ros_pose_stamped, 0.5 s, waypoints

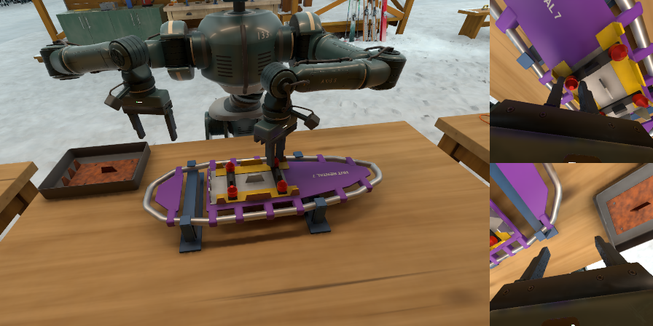R 348 -266 160, 0 1 -100, -28 -96 -1, 85. L 434 43 106, 0 0 -100, 65 -76 0, 28. Base. Camera 917 -69 501, -77 5 -64, 10 99 -4
right_pose: {position: {x: 0.3480, y: -0.2659, z: 0.1603}, orientation: {x: -0.990, y: 0.142, z: 0.002, w: 0.003}}
right_gripper: {position: 0.0848}
left_pose: {position: {x: 0.4341, y: 0.0432, z: 0.1064}, orientation: {x: -0.939, y: -0.344, z: -0.001, w: 0.002}}
left_gripper: {position: 0.0276}
base: {forward: 0.0000, left: 0.0000, turn_left: 0.000}

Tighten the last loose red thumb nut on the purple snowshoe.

right_pose: {position: {x: 0.3481, y: -0.2657, z: 0.1605}, orientation: {x: -0.990, y: 0.142, z: 0.002, w: 0.003}}
left_pose: {position: {x: 0.4342, y: 0.0433, z: 0.1067}, orientation: {x: -0.815, y: -0.580, z: -0.001, w: 0.003}}
left_gripper: {position: 0.0013}
base: {forward: 0.0002, left: 0.0002, turn_left: 0.000}
